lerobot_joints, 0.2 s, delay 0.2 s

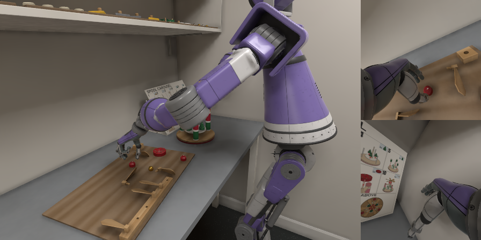R joints -63 132 30 108 25 -79 140, 490 -400 172, 27 -32 -91, 59 -69 42, 96, tips 15 -12 123, 21 106 124, 4 106 125, -13 107 122. L joints 49 56 -60 90 27 -56 70, 502 347 60, 0 -1 -100, -91 -41 0, 39, tips 15 -20 124, 24 -74 125, 6 -73 125, -10 -40 66. Torso joints 520. Base. Camera -135 899 501, 53 -78 -33, -84 -54 -4
{"right_j1.pos": -63.3, "right_j2.pos": 132.1, "right_j3.pos": 30.0, "right_j4.pos": 107.9, "right_j5.pos": 25.1, "right_j6.pos": -79.1, "right_j7.pos": 140.4, "right_grip.pos": 100, "right_thumb_x.pos": 14.9, "right_thumb_y.pos": -12.1, "right_thumb_z.pos": 123.0, "right_index_x.pos": 21.1, "right_index_y.pos": 105.7, "right_index_z.pos": 124.2, "right_middle_x.pos": 4.0, "right_middle_y.pos": 106.3, "right_middle_z.pos": 125.3, "right_ring_x.pos": -12.5, "right_ring_y.pos": 106.7, "right_ring_z.pos": 121.6, "left_j1.pos": 48.9, "left_j2.pos": 55.7, "left_j3.pos": -59.8, "left_j4.pos": 90.0, "left_j5.pos": 26.5, "left_j6.pos": -56.2, "left_j7.pos": 70.0, "left_grip.pos": 41, "left_thumb_x.pos": 15.1, "left_thumb_y.pos": -19.5, "left_thumb_z.pos": 124.3, "left_index_x.pos": 23.7, "left_index_y.pos": -74.0, "left_index_z.pos": 125.3, "left_middle_x.pos": 6.1, "left_middle_y.pos": -73.1, "left_middle_z.pos": 125.0, "left_ring_x.pos": -10.3, "left_ring_y.pos": -40.0, "left_ring_z.pos": 65.8, "t1.pos": 520.5, "forward.pos": 0.0, "left.pos": 0.0, "turn_left.pos": 0.0}

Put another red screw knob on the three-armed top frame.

{"right_j1.pos": -63.4, "right_j2.pos": 132.1, "right_j3.pos": 30.0, "right_j4.pos": 107.8, "right_j5.pos": 25.1, "right_j6.pos": -79.1, "right_j7.pos": 140.4, "right_grip.pos": 100, "right_thumb_x.pos": 14.9, "right_thumb_y.pos": -12.0, "right_thumb_z.pos": 123.1, "right_index_x.pos": 21.1, "right_index_y.pos": 105.6, "right_index_z.pos": 124.2, "right_middle_x.pos": 3.9, "right_middle_y.pos": 106.3, "right_middle_z.pos": 125.3, "right_ring_x.pos": -12.6, "right_ring_y.pos": 106.7, "right_ring_z.pos": 121.6, "left_j1.pos": 49.1, "left_j2.pos": 55.5, "left_j3.pos": -60.6, "left_j4.pos": 89.5, "left_j5.pos": 26.1, "left_j6.pos": -55.9, "left_j7.pos": 70.5, "left_grip.pos": 41, "left_thumb_x.pos": 15.0, "left_thumb_y.pos": -19.1, "left_thumb_z.pos": 124.7, "left_index_x.pos": 23.7, "left_index_y.pos": -73.5, "left_index_z.pos": 125.2, "left_middle_x.pos": 6.1, "left_middle_y.pos": -74.0, "left_middle_z.pos": 124.9, "left_ring_x.pos": -10.0, "left_ring_y.pos": -40.0, "left_ring_z.pos": 66.7, "t1.pos": 520.6, "forward.pos": -0.1, "left.pos": 0.2, "turn_left.pos": 0.0}
